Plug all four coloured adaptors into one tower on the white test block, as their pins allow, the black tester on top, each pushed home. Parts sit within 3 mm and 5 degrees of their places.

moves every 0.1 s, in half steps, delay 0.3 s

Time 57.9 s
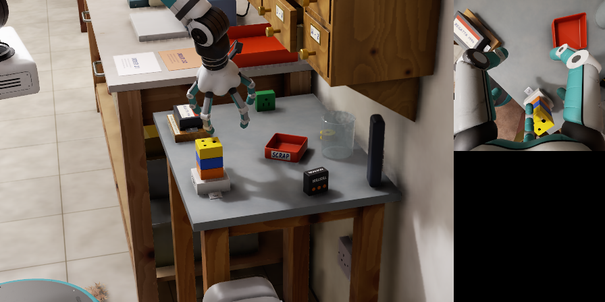C527 R497682669512591540517537409117t500433647i563479647m539554647r461554647l437480647e414560664

R525526586530468472500
R525524588530468470500
R527522588529466468500
R528520591527466467500
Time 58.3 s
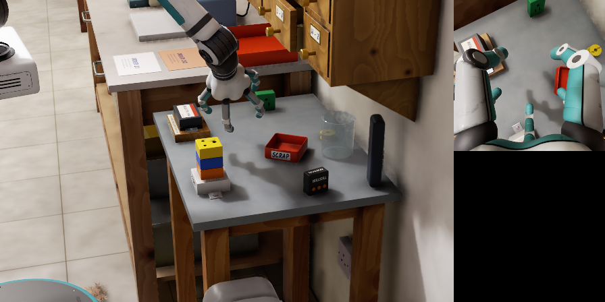C527 R504687689515577562547549427118t500433647i563479647m539554646r461554646l437480647e422569665

R530518591525466467500
R532514591523466465500
R532512591521466462500
R530508589519466462500
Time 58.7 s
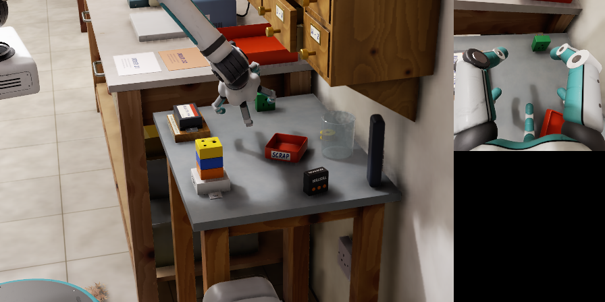C527 R511690709513560579575546453118t500433647i563479647m539554646r461554646l437480647e431582669

R531504585517468464500
R526500574514474468500
R520498559512478473500
R513496538508486483500
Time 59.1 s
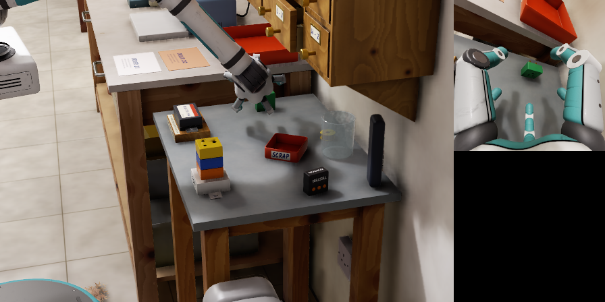C527 R517691727506547588593529477118t500433647i563479647m539554646r461554646l437480647e436593675

R506498519503494490500
hold
hold
hold
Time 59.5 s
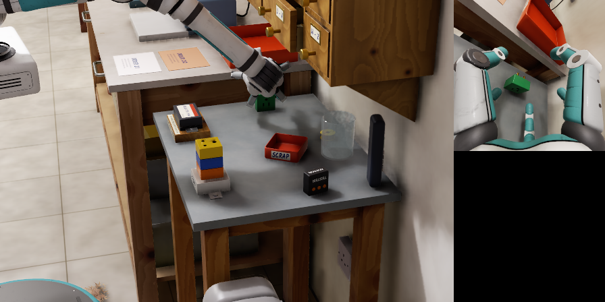C527 R522690738501540592599513493118t500433647i563479647m539554646r461554646l437480647e440605681

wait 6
R499508508
R500514518
R498524530
R499528536
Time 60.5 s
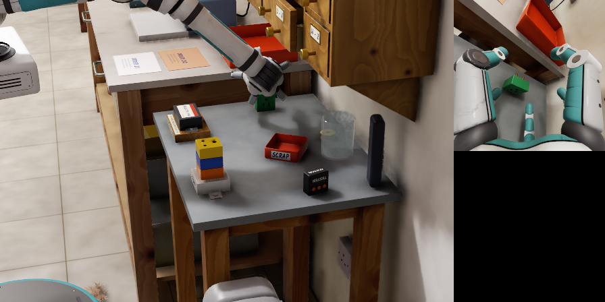C527 R522690738501540592599513493118t500433647i563479647m539554646r461554646l437480647e440605681

R499528534
R498522528t500503500i499501500m499498500r501498500l502500500
R498516518502500500500t500502500i499500500m499499500r501499500l501500500
R499508510t500508500i490503500m494491500r506491500l510503500
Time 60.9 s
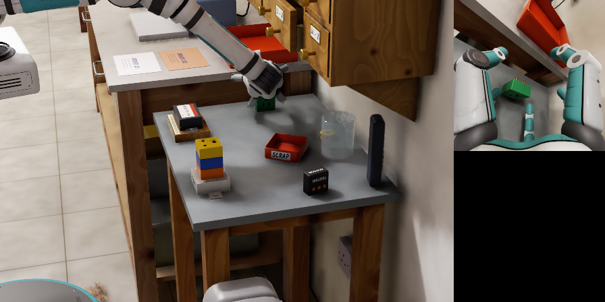C527 R522696745501540592599513493118t500433647i563479647m539554646r461554646l437480647e441610685

R498506502t500501500i499500500m499499500r501499500l501501500
R498504498t500503500i498501500m498497500r502497500l503501500
Rt500501500i497501500m498497500r502497500l504501500
Rt500502500
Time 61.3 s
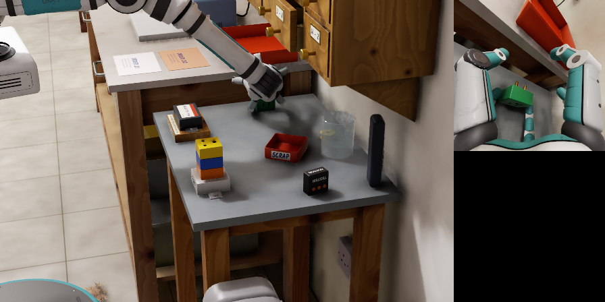C527 R522698749501539592599513493108t500437647i559481647m536550647r464550647l441481647e441613686

Rt500503500
Rt500504500i497501500m499499500
Rt500507499i490503499m493491499r506491499l511504499
Rt500516498i476508496m485480496r515479496l524509496
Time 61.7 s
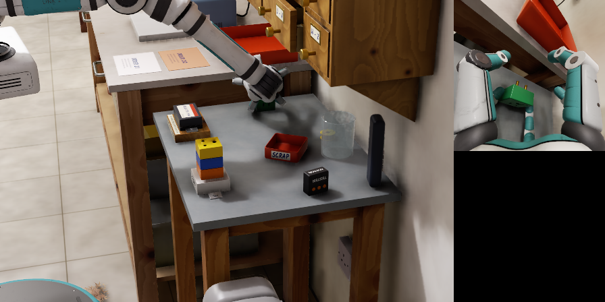C527 R522699749501539592599513493102t500439647i556482647m534547647r466548647l444481647e441613686

Rt500501500i501500500m501501500r500499500l500501500
Rt500496501r494502501l494502501
Rt500492501r491506501l489501501
Rr493502500l493503500
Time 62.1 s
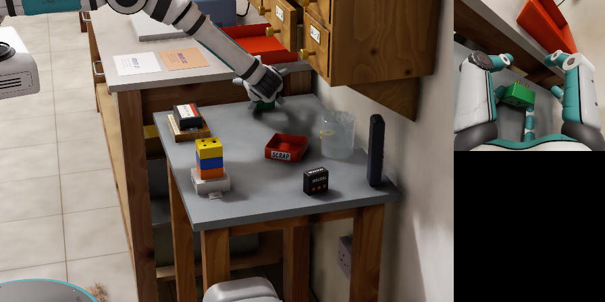C527 R522699749501539592599513493079t500450646i542486645m525535645r475543646l455480646e441613686

Rr495501500
Rr499499500l500501500
Rr501498500
R498498500l503501500
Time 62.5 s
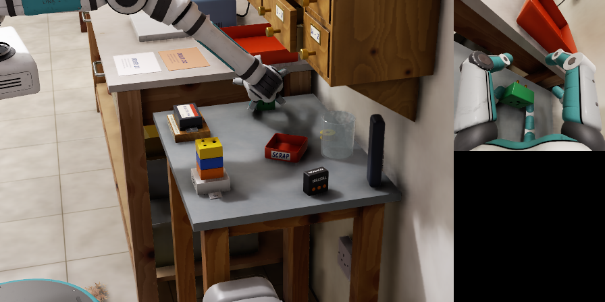C527 R522699749501539592599513493098t500443647i554483647m533545646r465548647l444482647e441613686

R498494500r502497500
R499484494
R498476488l503501499
R499472480
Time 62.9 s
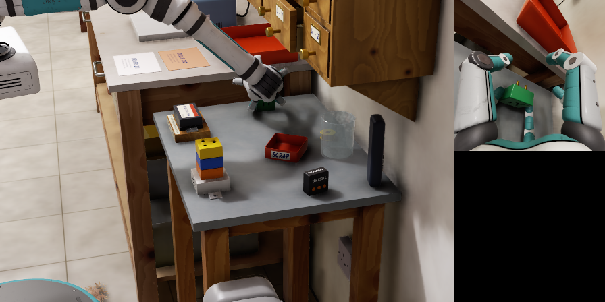C527 R522698749501539592599513493099t500443647i554483647m533546646r465548647l444482647e441612686

R499472474
R499480476r501497499
R498488484
hold
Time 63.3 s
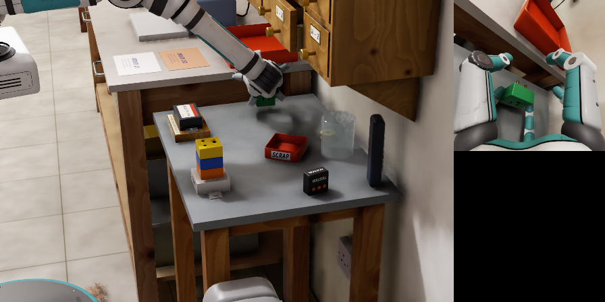C527 R522693746501539592599513493098t500443647i554483647m533546646r466547647l446482646e440607684

Rl502502500
Rr500498500
Rl502503500
Rl501503501
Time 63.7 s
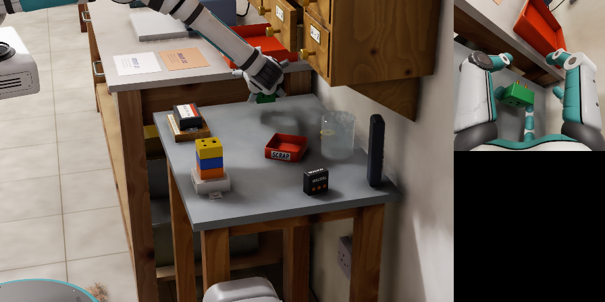C527 R522691743501539592599513493097t500443647i554483647m533546646r467546646l446481646e440606683

Rr499498501
hold
Rl502503500
Rr500497500
R497500496498500498500
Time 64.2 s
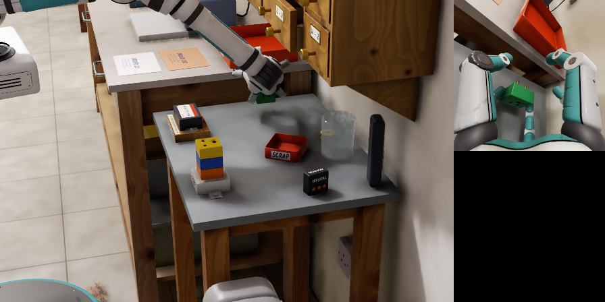C527 R522691743501539592599513493098t500443647i554483647m533546646r467547647l445482647e440606683

R493500489497498494500
R487498476495496489500
R476498456492496481500
R464496439488494470500r500496499
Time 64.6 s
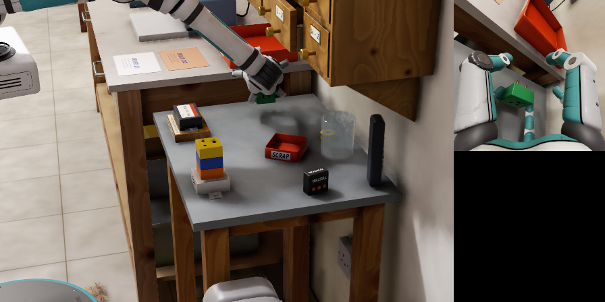C527 R521691742501541591599511494098t500443647i554483647m533546646r466547647l445482647e440604682

R458494424483490463500
R455490417479486461500l503503499
R453486413475482460500
R453482411473480462500r499497500
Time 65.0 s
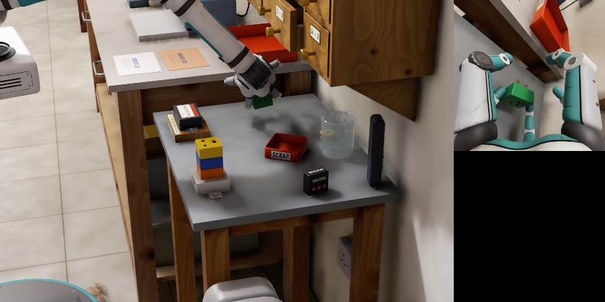C527 R514690729506548588599490499097t500443647i554483647m533546646r467546646l445482647e436592677

R455478411471476462500
R458476410471474464500
R458472410471472464500
R458470408468470465500
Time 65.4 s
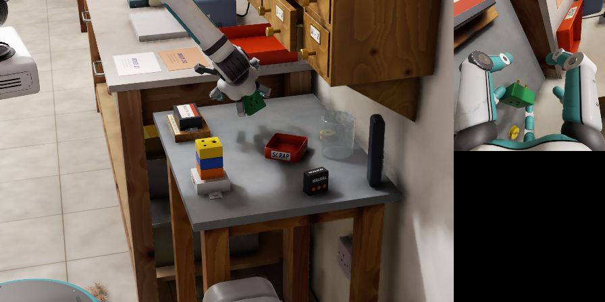C527 R504687709511562578591462518097t500443647i554483647m533546646r467546646l446482646e428576670

R460470408468470465500
R462472406468468467500
R462472406468468469500l501503500
R462474408468466469500
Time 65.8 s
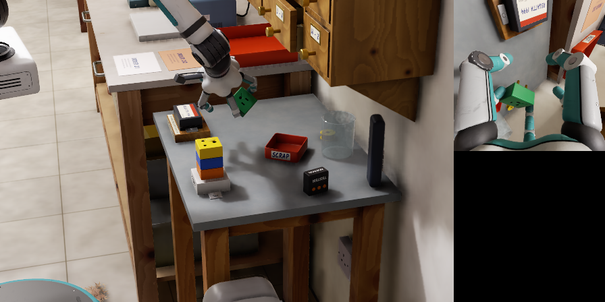C527 R495681689514575564571447546097t500443647i554483647m533546646r467546646l446482646e416562665

R462478408468466471500l501504500
R464484406467466473500r499496501
R466492407467466473500
R468502409467466475500
